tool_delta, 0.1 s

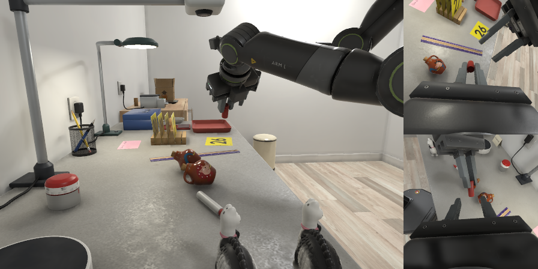R 88 59 748, -37 62 -70, -93 -24 28, 45. L 64 75 684, -7 66 75, 92 -25 30, 17. Camera 259, 0 22 98, 100 1 0

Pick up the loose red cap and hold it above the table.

R501500500501500500500 L503508502499502501484
